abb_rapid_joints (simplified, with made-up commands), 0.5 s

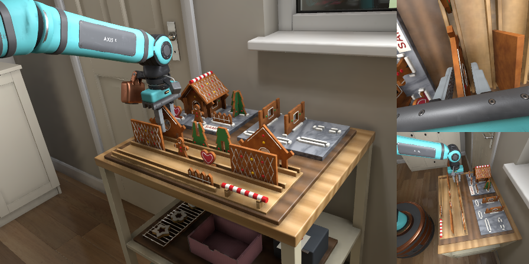R joints -27 8 103 0 69 -80, 648 294 66, 0 0 -100, -96 -29 0, 32. Camera 238 -586 482, 46 78 -42, 83 -55 -13
MoveAbsJ [-26.5,7.6,103.1,0.2,69.0,-80.1], v10, fine, tool0;
g_MoveTo 31.6;

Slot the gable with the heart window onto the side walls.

MoveAbsJ [-26.5,7.7,103.3,0.2,68.8,-80.2], v10, fine, tool0;
g_MoveTo 6.6;
